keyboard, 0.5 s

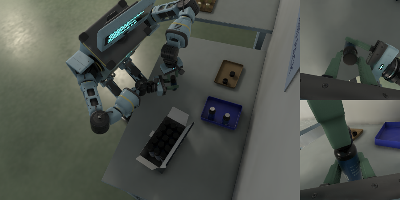R -28 1235 793, 94 26 23, 24 0 -97, 36. L -39 1160 791, 1 100 -1, -92 1 -40, 37. Base. Camera 2136, -12 86 49, 99 14 0

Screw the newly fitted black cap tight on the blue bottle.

R> x4 L> q16 x10
